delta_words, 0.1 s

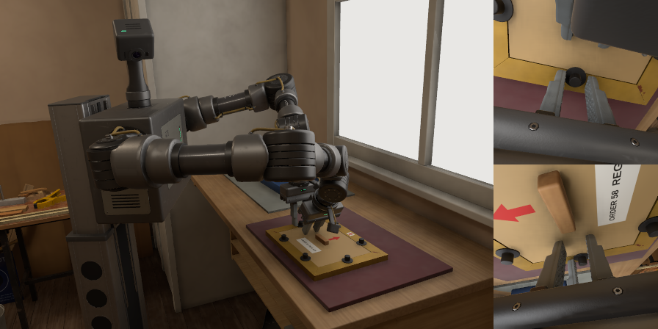R 160 514 1059, -21 83 51, -93 0 -38, 27. L 136 512 1115, 0 100 0, -93 0 -38, 26. Base. Camera 556, -2 28 96, 100 5 0

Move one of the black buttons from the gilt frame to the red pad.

R left 1 down 15 away 2 tipnear 1 close 1 L right 4 down 1 away 1 tipaway 0 B500500500
